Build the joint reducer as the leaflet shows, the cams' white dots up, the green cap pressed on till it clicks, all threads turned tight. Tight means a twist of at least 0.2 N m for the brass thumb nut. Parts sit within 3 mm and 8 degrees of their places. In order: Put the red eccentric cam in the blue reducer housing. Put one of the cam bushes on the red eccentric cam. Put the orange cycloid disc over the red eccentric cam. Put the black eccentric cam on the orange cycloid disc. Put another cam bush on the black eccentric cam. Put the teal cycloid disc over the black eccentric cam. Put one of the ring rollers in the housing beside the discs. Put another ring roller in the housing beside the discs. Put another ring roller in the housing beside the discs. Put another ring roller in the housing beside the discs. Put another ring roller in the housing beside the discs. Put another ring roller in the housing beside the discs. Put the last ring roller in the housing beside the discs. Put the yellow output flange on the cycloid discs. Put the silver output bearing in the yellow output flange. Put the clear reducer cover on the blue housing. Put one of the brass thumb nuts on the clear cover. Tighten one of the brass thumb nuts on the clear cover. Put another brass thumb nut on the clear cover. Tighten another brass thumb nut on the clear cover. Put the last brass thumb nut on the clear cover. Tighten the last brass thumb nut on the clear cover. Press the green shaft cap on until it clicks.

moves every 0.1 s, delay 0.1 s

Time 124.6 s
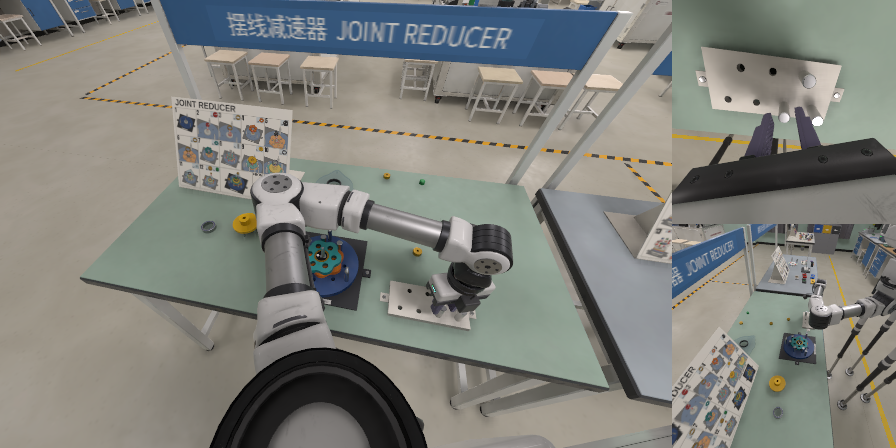C548 R562646311500600500599500516030e474584335 E491549

R500500500500500500469
hold
hold
hold
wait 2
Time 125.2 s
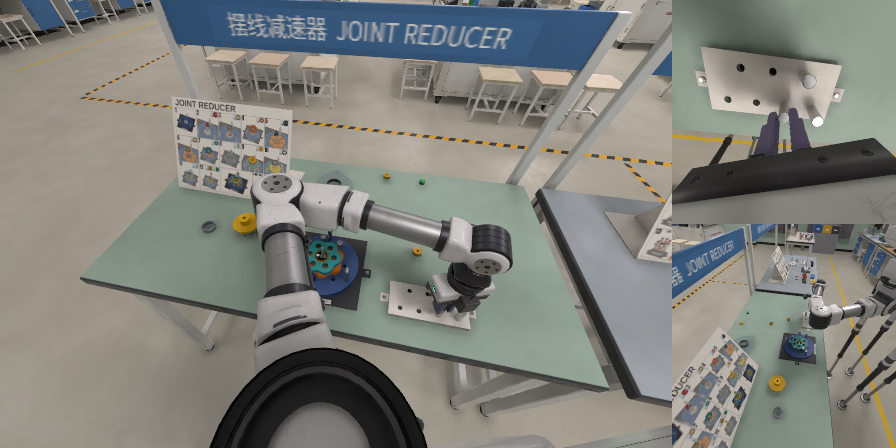C548 R562646311500600500599500516014e474584335 E491549

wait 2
R499490500
R497480501e497494499
R489480503
R479487506
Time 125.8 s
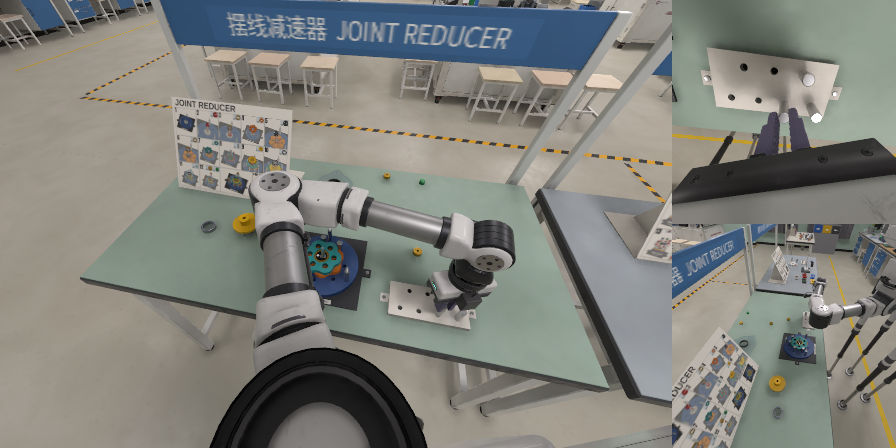C548 R561642311500600500599500516014e472583334 E491549

R465492511
R453493514
R448493515
R447493515500500501500
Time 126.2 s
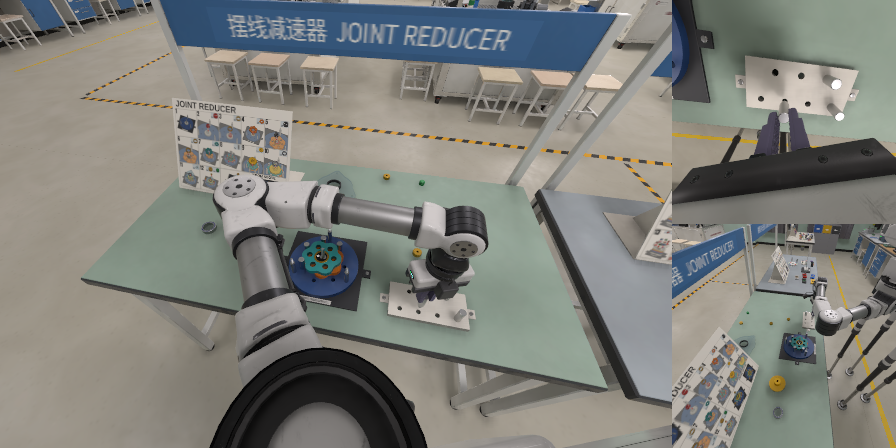C548 R545638316501600500599499516014e452581325 E491549

R447493516e448498463
R447493516e451500459
R447492515e455499457
R448492516e459498455
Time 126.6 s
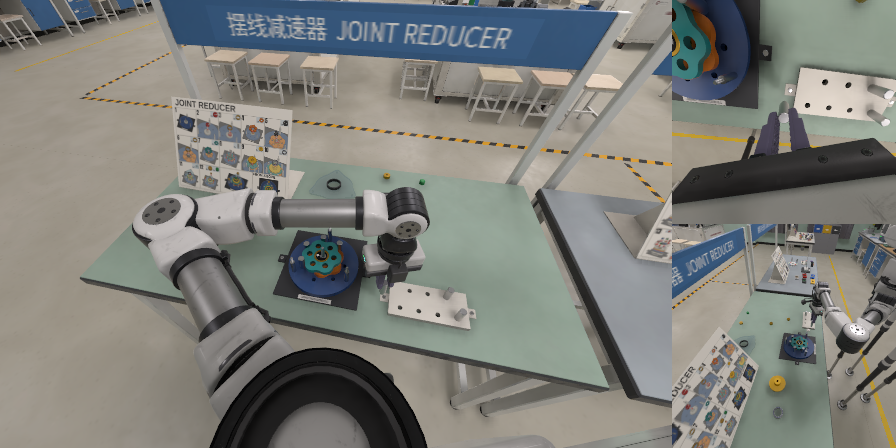C548 R522634322500600500599500516014e431579307 E491549

R448493516
R447493516
R447494515
R450496515
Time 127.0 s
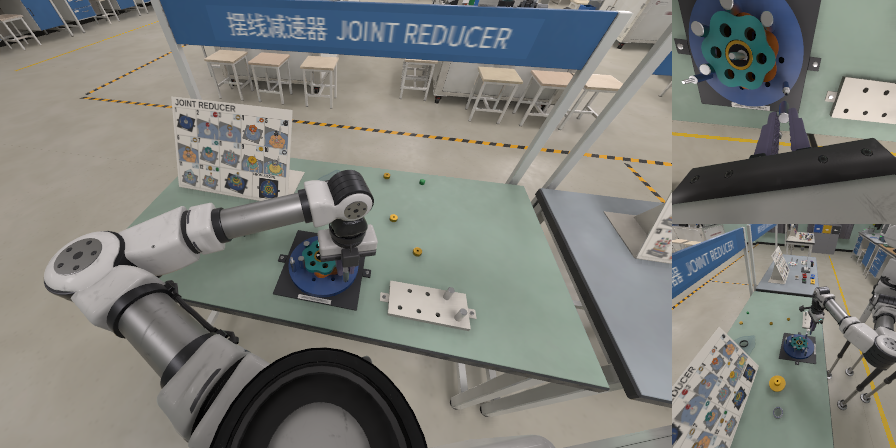C548 R500631329500600500599500516014e417579288 E491549

R462502512
R475506508
R488505504
hold
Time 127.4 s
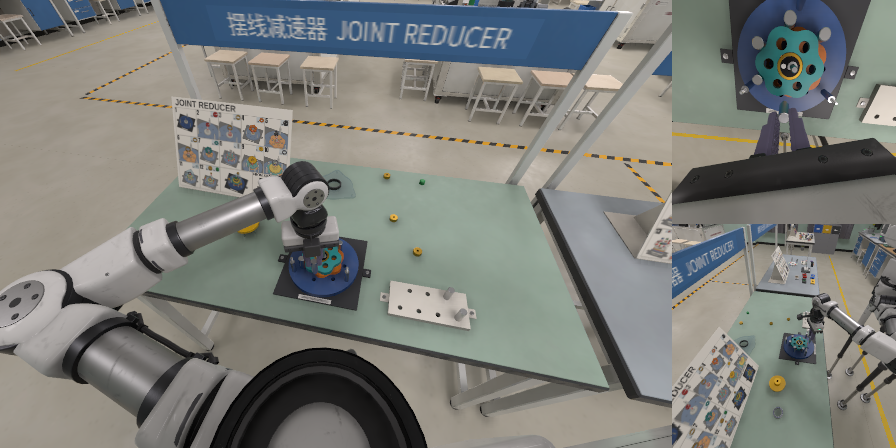C548 R486632333500600500599500516014e414580279 E491549

hold
hold
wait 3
R500501500
R500504500
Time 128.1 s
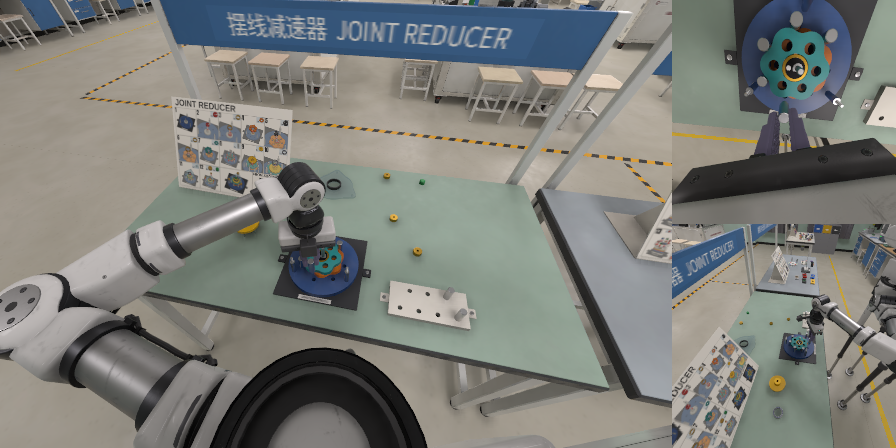C548 R486632333500600500599500516014e414580279 E491549

R501505500499500501500
R501505500
R500505500
R500506500
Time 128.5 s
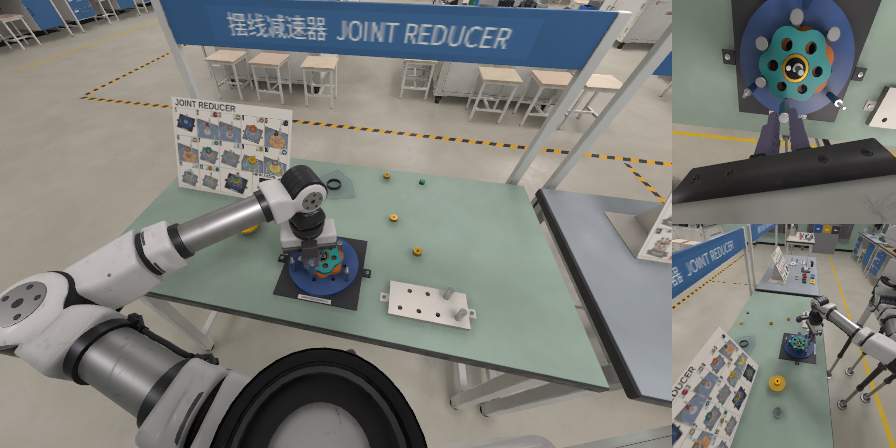C548 R486635333499600499599501516014e414580280 E491549

R500506500
R501505500
R500505500
R500505500
